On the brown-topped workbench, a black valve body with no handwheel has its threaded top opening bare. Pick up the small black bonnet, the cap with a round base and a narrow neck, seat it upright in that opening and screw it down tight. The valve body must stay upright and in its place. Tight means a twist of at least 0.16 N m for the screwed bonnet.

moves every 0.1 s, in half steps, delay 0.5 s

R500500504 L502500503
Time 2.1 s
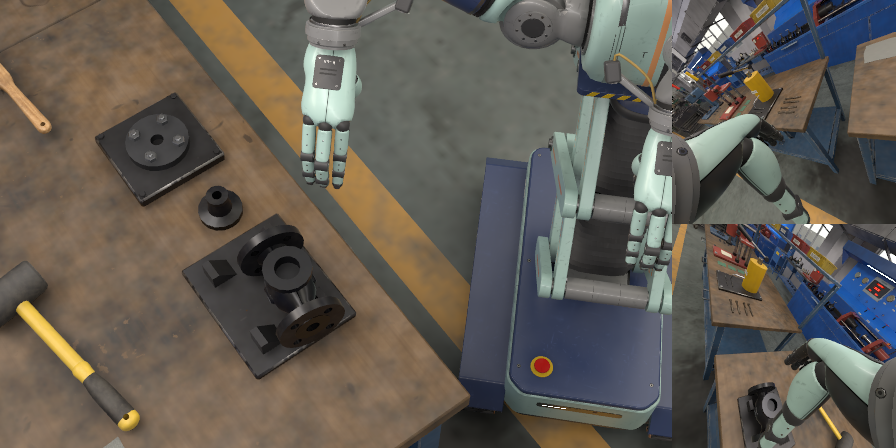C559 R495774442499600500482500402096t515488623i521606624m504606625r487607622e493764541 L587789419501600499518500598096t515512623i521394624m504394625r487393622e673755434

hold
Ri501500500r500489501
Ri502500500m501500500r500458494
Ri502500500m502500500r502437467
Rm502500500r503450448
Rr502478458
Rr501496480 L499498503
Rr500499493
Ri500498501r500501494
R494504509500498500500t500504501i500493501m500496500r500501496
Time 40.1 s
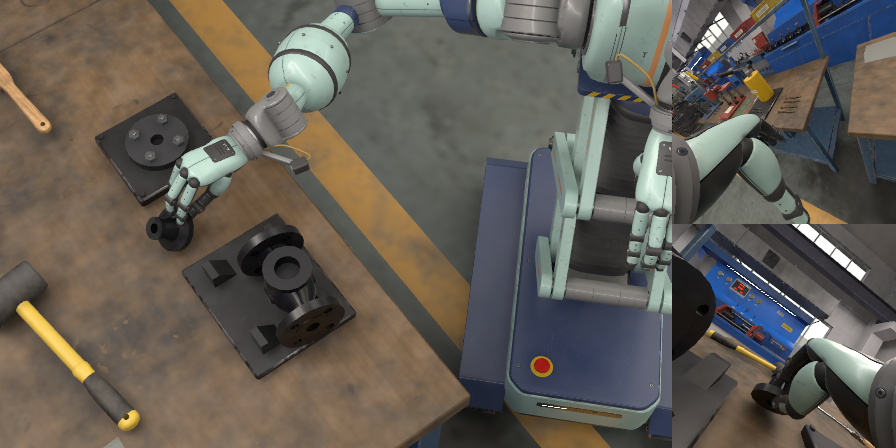C559 R431846460445574462440433457008t515529625i525552625m507552625r490544556e504844567 L588789419501600500518500598096t515512623i521394624m504394625r487393622e673755434

R516496514511500484500t500496499i500513500m500515499r500498506
R518494512511500481500t500493500i499513500m500516500r500497507
R516490511511500481500t500499501i499504501m499505501r500498506
R511484510512500482500t500498501i499503501m499503501r500499504e471474474
R503476505512500482500t500496500i500504500m500504500e468480461
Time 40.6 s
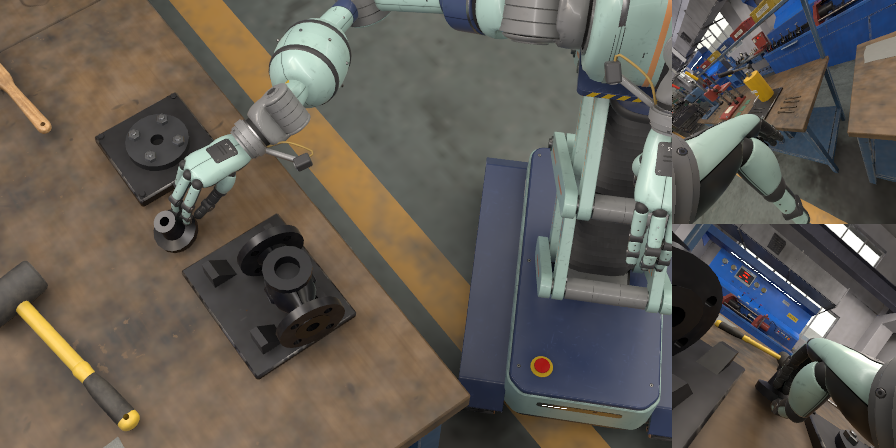C559 R433849463452581467433442454013t515526624i525556625m507554625r490543556e503841568 L588789419501600500518500598096t515512623i521394624m504394625r487393622e673755434

R496464500513500480500t500492500i500508500m500508500e459468451
R491454497517500475500t500489500i500510500m500510500r500500501e451450446
R480452491519500474500t500491500i500510500m500509500
R470454483519500474500t500495500
R460464478517500475500t500499500
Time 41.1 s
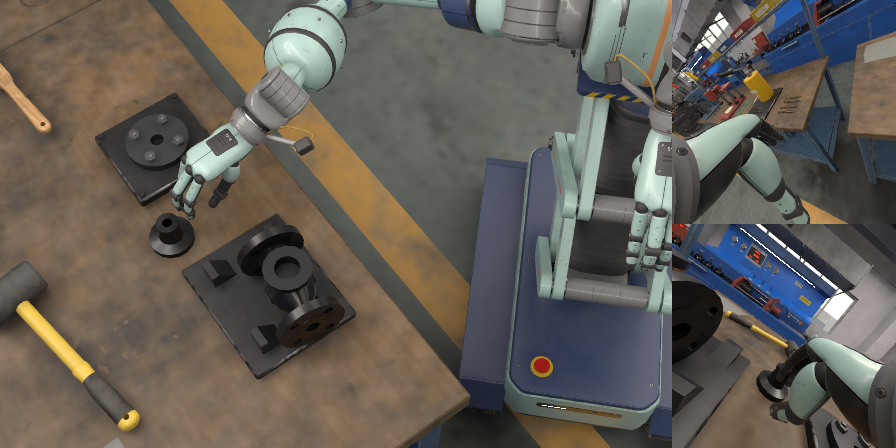C559 R437847465466591477425458448033t515521624i524569626m506569625r490540565e500836568 L588789419501600500518500598096t515512623i521394624m504394625r487393622e673755434

R453474475517500475500t500501500
R457484478515500479500t500502500
R464490481510500486500
R475496487506500494500
R484498494
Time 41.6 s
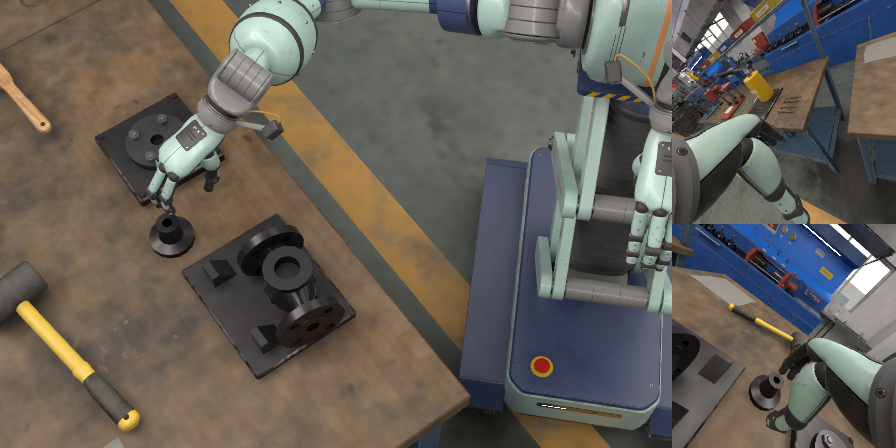C559 R434838464485598490419482444057t515510624i524582625m506582625r490540566e491825556 L588789419501600500518500598096t515512623i521394624m504394625r487393622e673755434

hold
R498500501
hold
hold
hold
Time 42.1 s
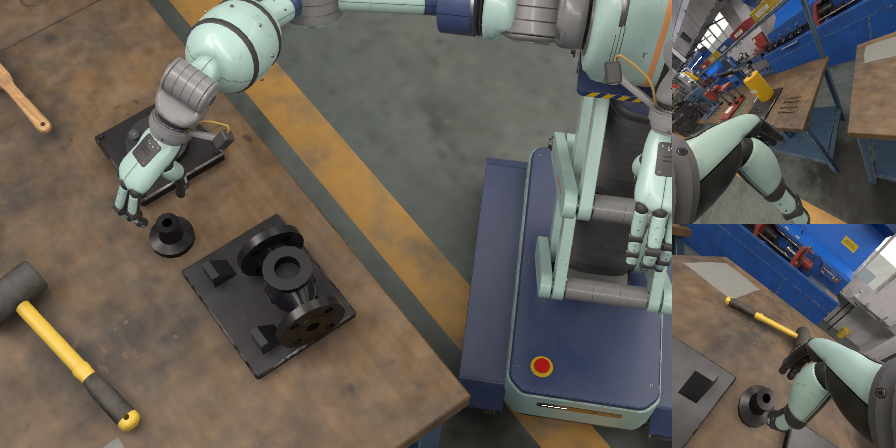C559 R424834457502600502418502443056t515511624i524582625m506582625r490540566e484810542 L588789418501600500518500598096t515512623i521394624m504394625r487393622e673755434

hold
hold
R503498505
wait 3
R502506503t500503500i499499500m500499500
R505514504t501507500i499496500m500497500r500500498
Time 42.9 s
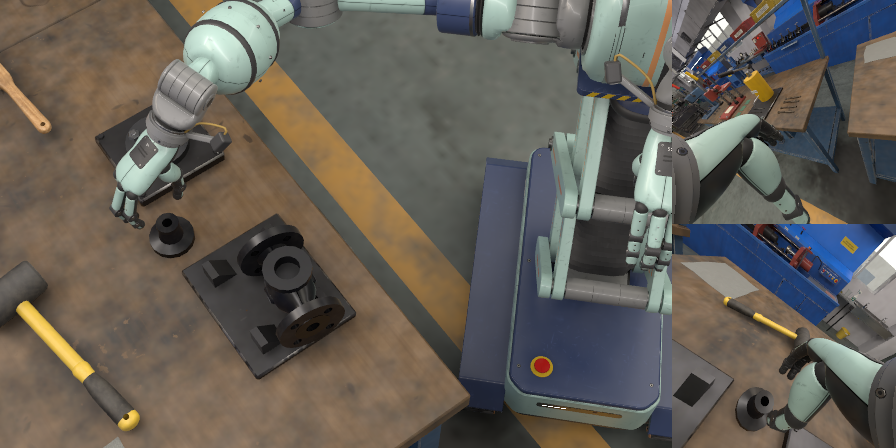C559 R423834457501600502418502443056t515511624i524582625m506582625r490540566e484809541 L588789419501600500518500598096t515512623i521394624m504394625r487393622e673755434

R506526506t500501500i500499500m500499500r500500501
R506532506r500500501
R505540504r500500501
R507544503t500498500
R505538504
R505530504t500502500i500498500m500498500
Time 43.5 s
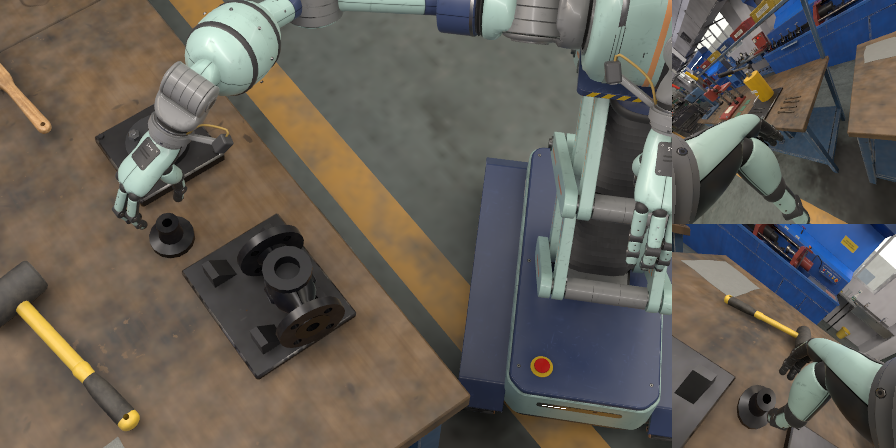C559 R424836457501600502418502443052t515514624i523581625m506581625r490540566e484810542 L588789419501600500518500598096t515512623i521394624m504394625r487393622e673755434

R502520503t500505500i500495500m500495500
R502516503t500505500i500495500m500495500
R502510503t500505500i500495500m500495500
R502506503t500504500i500495500m500495500
Rt500504500i500495500m500495500
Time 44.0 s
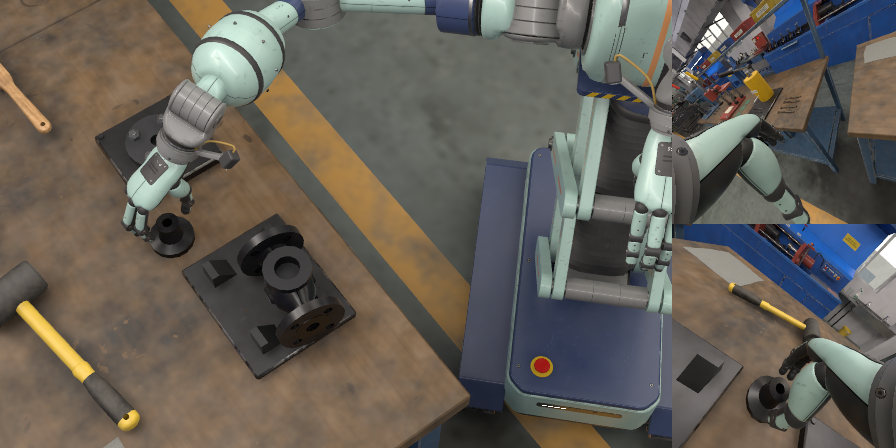C559 R425846458501600502418502443054t515513624i524581625m506581625r490540566e485814545 L588789419501600500518500598096t515512623i521394624m504394625r487393622e673755434

R501500502500496500500t500504500i500495500m500495500
Rt500504500i500495500m500495500
R502498503500496500500t500504500i499500500m500495500
R504498502500494500500t500504500i500501500m500495500
Rt500504500m500499500
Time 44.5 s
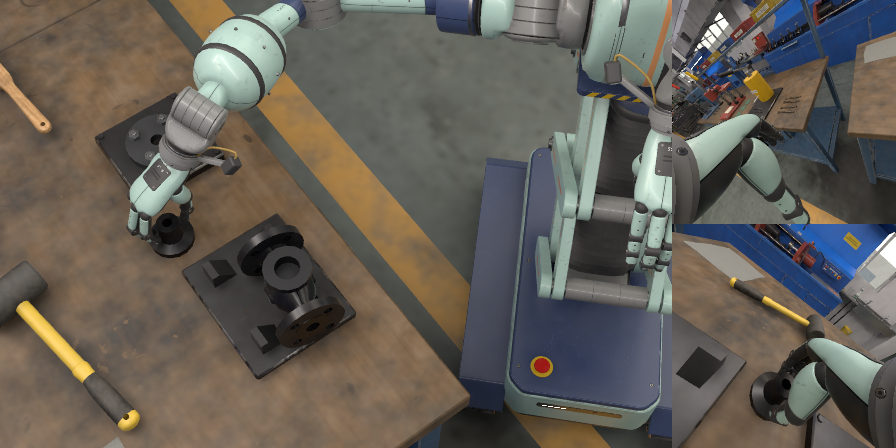C559 R425851458501600502418502443039t515519624i524573625m506573625r490540566e485815545 L588789419501600500518500598096t515512623i521394624m504394625r487393622e673755434

Rt500501500i500498500
R502498503499498498500t501512497i499492498m500493497r500500498
Rt502523493i499487497m499487495r500500497
Rt502526491i499486496m499486494r500500497
R504494502t501520493i499489497m500490496r500500497
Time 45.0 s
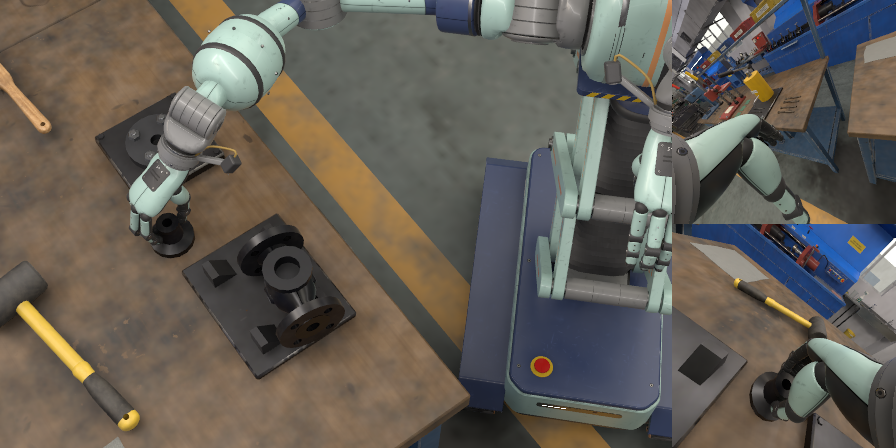C559 R425851458501600502420502439031t515524625i524572626m506568626r490540566e485815545 L588789419501600500518500598096t515512623i521394624m504394625r487393622e673755434

R504480502500494500500t501520494r500500497
R504462502498486501500t501521493i498488497m500490496r500500497
R504436500498476501500t502525492i498487497m500488496r500500497
R507416500498468501500t503528490i498485496m500487495r500501497
R513400494498464501500t503529489m500486494r500501497
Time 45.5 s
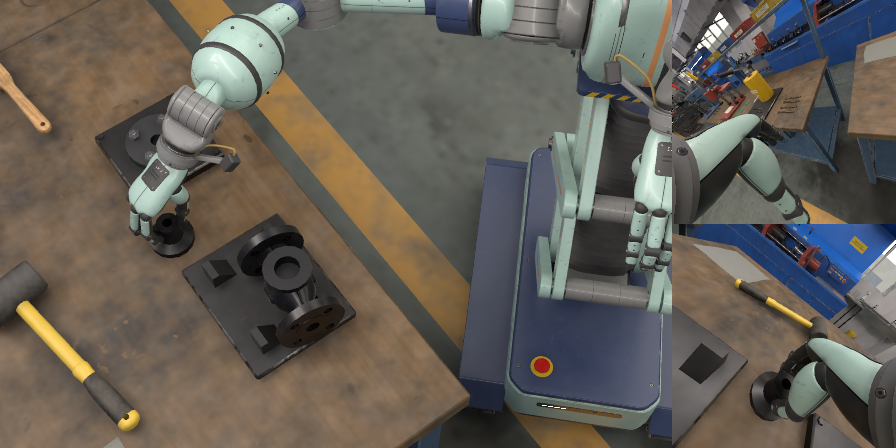C559 R425851458501600502421502439027t516527624i524570625m505566625r490540563e485815546 L588789419501600500518500598096t515512623i521394624m504394625r487393622e673755434

R519398493500462500500m499486494
R530400483500462500500r500501498
R540406477500464500500
R554418470499464498500
R564430463497464499500
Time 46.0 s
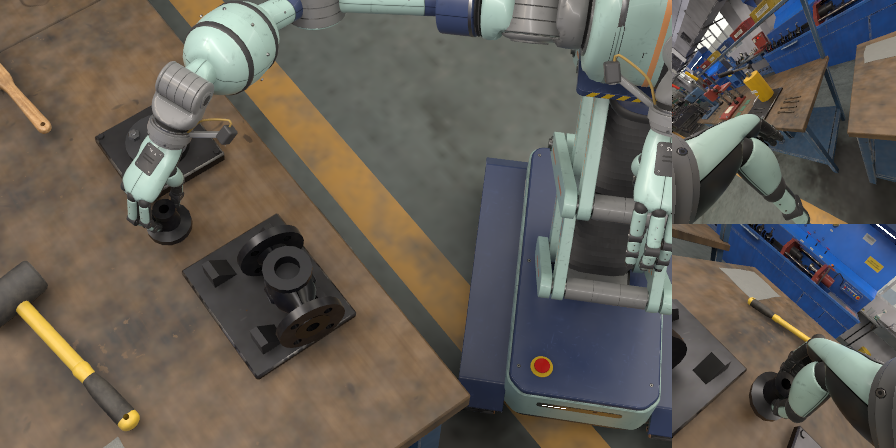C559 R425838458500600501434501425027t515527624i524570625m507566625r490541558e485814544 L587789419501600500518500598096t515512623i521394624m504394625r487393622e673755434

R573444458498462501500
R579456453500464500500
R583468451499464498500
R586476452499464498500e500464460
R586486452499464498500
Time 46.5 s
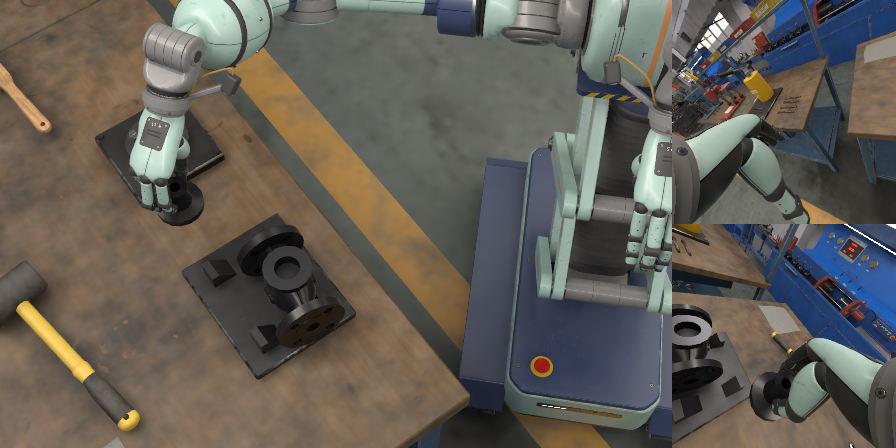C559 R434816452500600501460501408026t515527624i524570625m506566625r490542556e483804537 L587789418501600500518500598096t515512623i521394624m504394625r487393622e673755434

R584494450499462498500
R573494458497462499500
R556500469497464499500
R537500481497472499500
R522500490499478498500
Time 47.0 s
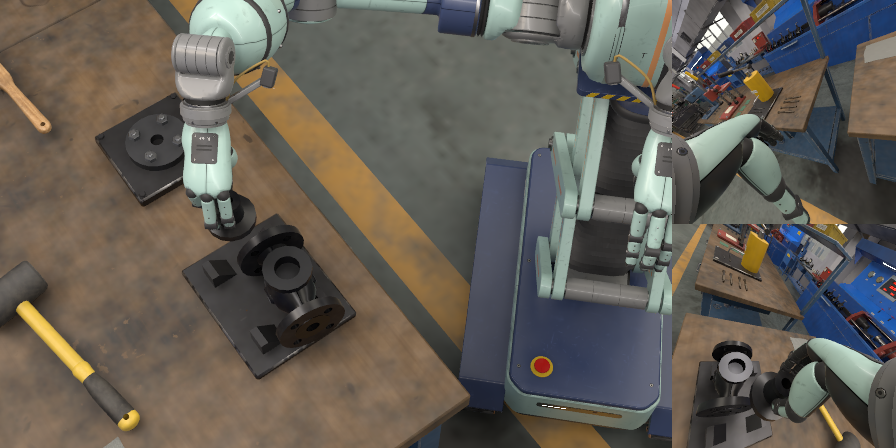C559 R456806438499600500496500400026t515527624i524570625m506566625r490542556e483796532 L587789418501600500518500598096t515512623i521394624m504394625r487393622e673755434

R513498499500488500500
Rt503528490i497484496r500501500
hold
R500494504499500498500
hold
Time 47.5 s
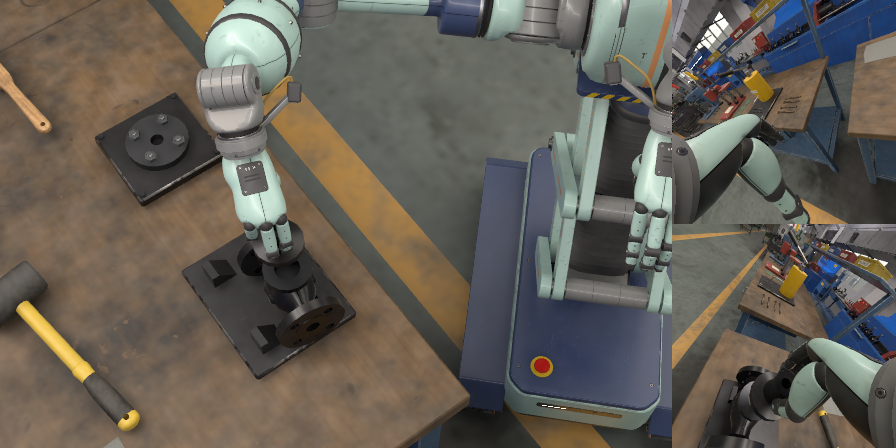C559 R471807428500600499527499404026t515527624i524570625m506566625r490542556e483791526 L587789418501600500518500598096t515512623i521394624m504394625r487393622e673755434

hold
hold
R504504502
R506516501502500499500
R503528501
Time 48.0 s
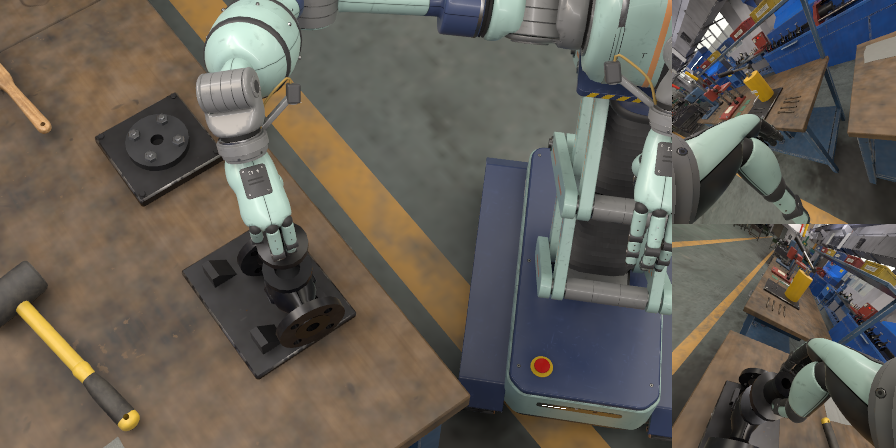C559 R472807428500600499530499405026t515527624i524571626m506566625r490543556e483791525 L587789418501600500518500598096t515512623i521394624m504394625r487393622e673755434

R503534501502500499500
R503534501
R504528502
R503518505
R503510505
R502506503
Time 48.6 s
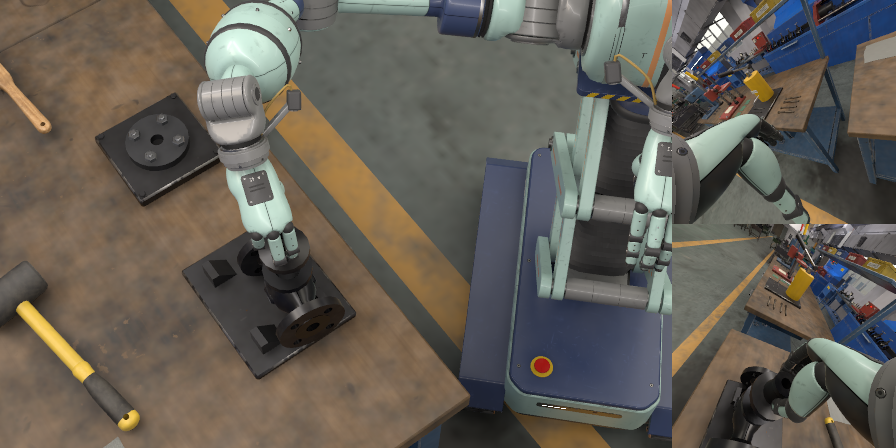C559 R473810427500600500530500405026t515527624i524571626m506566625r490543556e483792525 L588789419501600500518500598096t515512623i521394624m504394625r487393622e673755434

R502504503
R503500505
R503498505
hold
hold
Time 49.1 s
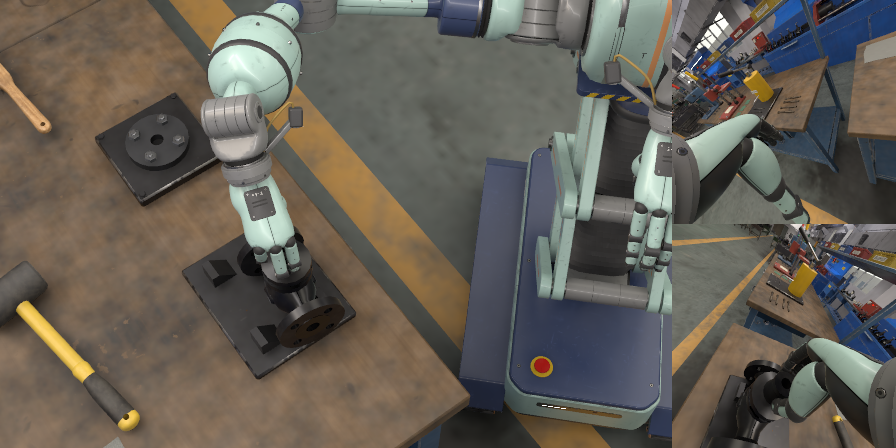C559 R473819427501600501530500405026t515527624i524571626m506566625r490543556e483794527 L587789418501600500518500598096t515512623i521394624m504394625r487393622e673755434

R503496505500524500500
R503496505500548500500
R504496507500568500500
R504498507500580500500
R504496507499586498500
R503496505499588498500
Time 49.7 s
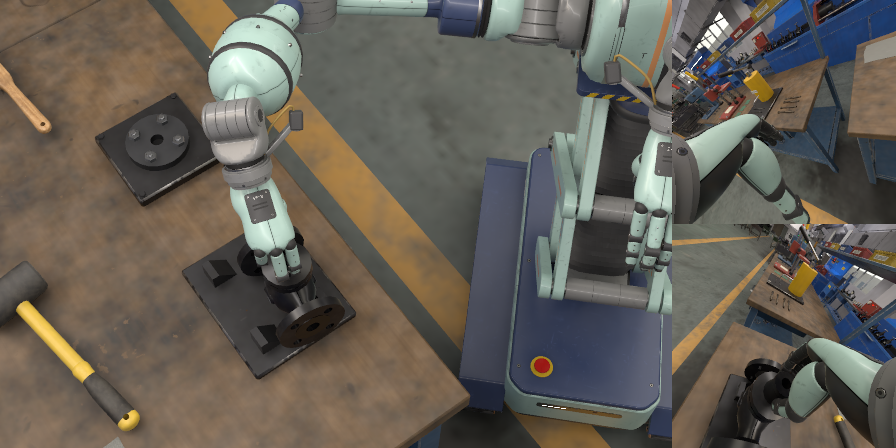C559 R473820427501600500530500405026t515527624i523571626m505566625r490543556e483795527 L587789418501600500518500598096t515512623i521394624m504394625r487393622e673755434

R505496504500592500500
R505496504500596500500e503456441
R506496501500600500500
R506496501502600499500
R504496500502600499500e522420402
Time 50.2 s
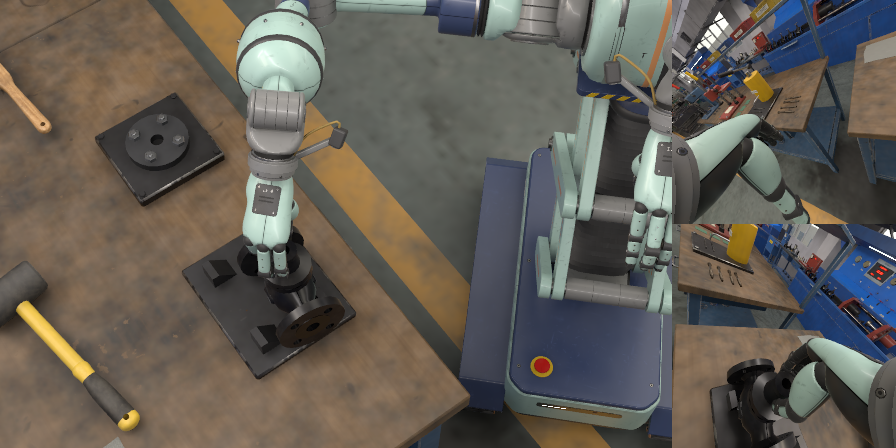C559 R473820427501600500469500405026t514527624i524570626m505566625r490543556e483798532 L587789419501600500518500598096t515512623i521394624m504394625r487393622e673755434

R504498500501600502500e535408399
R504498500501602502500e550396394
R503498501502604499500t507528490i498484495e566392388
R502496499502604499500e579402382
R500496500500602500500e573442381
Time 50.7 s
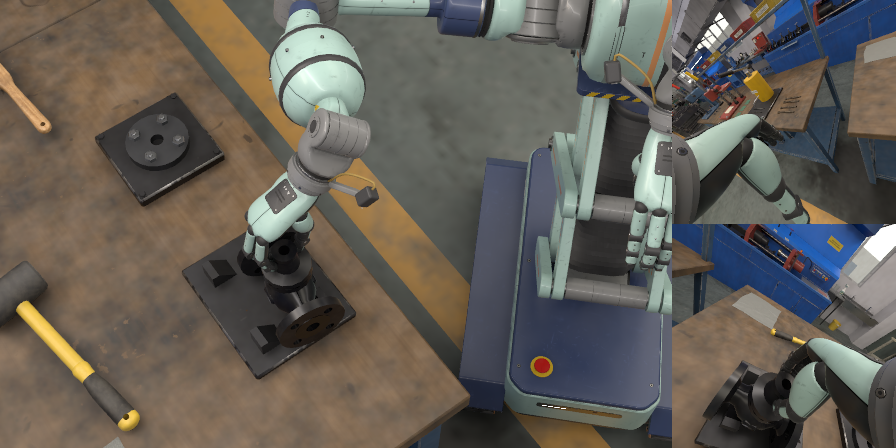C559 R474820428502600498407501463026t513527624i524570626m505566625r490543556e484789521 L587789419501600500518500598096t515512623i521394624m504394625r487393622e673755434

R500494500499596503500
R501496502500582500500
R501498502500564500500t504516496i499491498m500492497e536516420
R500498504500540500500t500502500i500499500m500499500
R500498504500524500500t500499500i500501500m500501500
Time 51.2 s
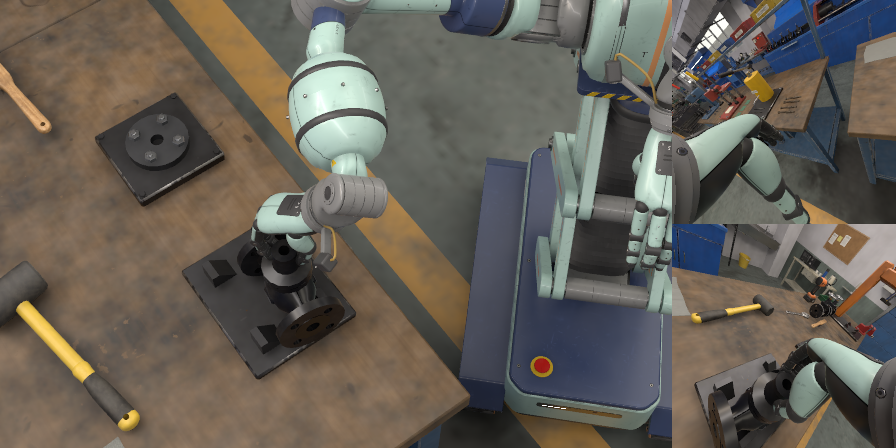C559 R474821427501600498414501552026t513527624i524570625m505566625r490543556e495766501 L588789419501600500518500598096t515512623i521394624m504394625r487393622e673755434

R500498504500512500500
Rt501500500i500501500m500501500
R499498506500498500500t501500500i500501500
R500498504500484500500t501496500i500504500m500504500
R500498504500464500500t502491500i500507500m501508500r500498504
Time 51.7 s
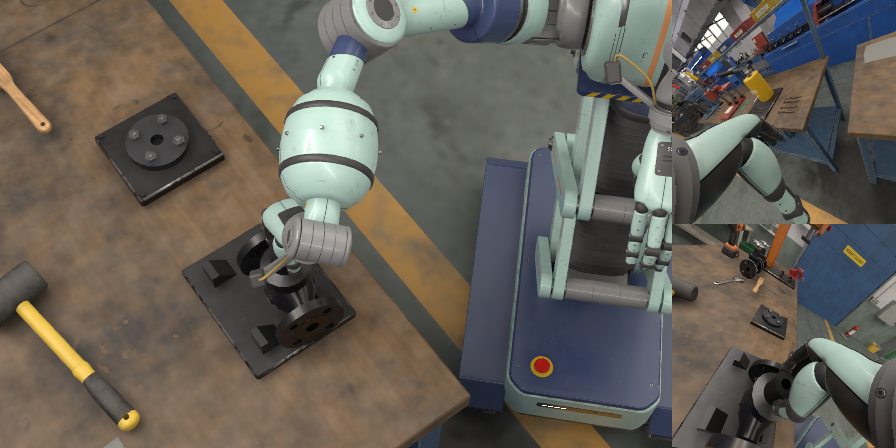C559 R474820426499600499464501593028t513526624i524570626m505567625r490543556e504764486 L588789419501600500518500598096t515512623i521394624m504394625r487393622e673755434

R499498506500440500500t502492500i500505500m501509499r500497506
R499498506500414500500t501496500i500502500m501505500r500497507
R500498504500396500500t501500500i500499500m500501500r500499506
R500498504500392500500m500499500
R500498504500394500500
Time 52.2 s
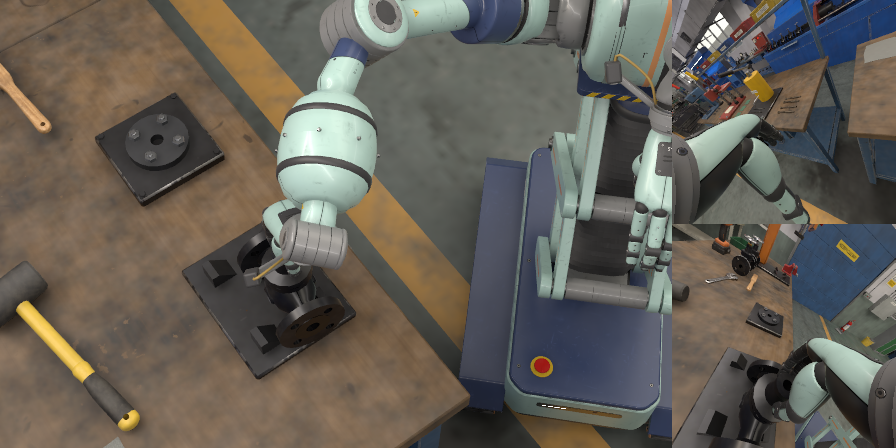C559 R474820426498600499465501593033t513523624i524573626m505570626r490543556e504763485 L588789419501600500518500598096t515512623i521394624m504394625r487393622e673755434

R500498504500394500500m500499500
R500500504500392500500r500500501
R499500506500392500500
R500498507500394500500e466580555
R500498507500404500500
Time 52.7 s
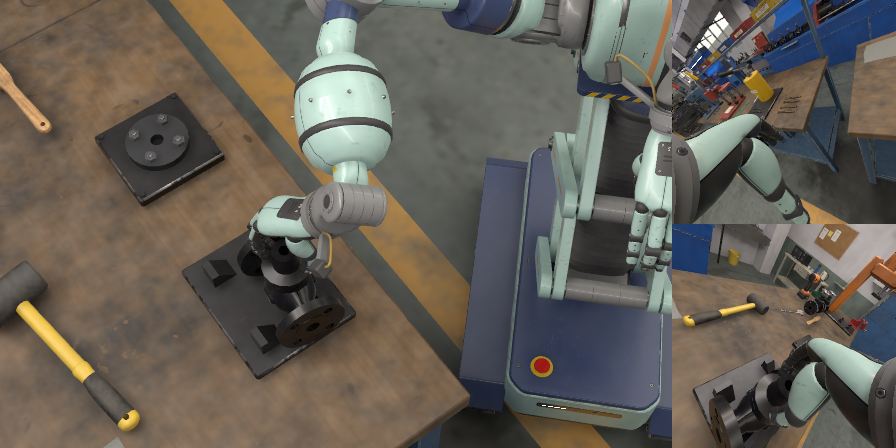C559 R474820426500600498409500541045t515517624i524577626m506577625r490540565e497761503 L588789419501600500518500598096t515512623i521394624m504394625r487393622e673755434

R500500507502408499500
R499500506500412500500
R499498506500416500500
R500498507500418500500
R500498507500418500500
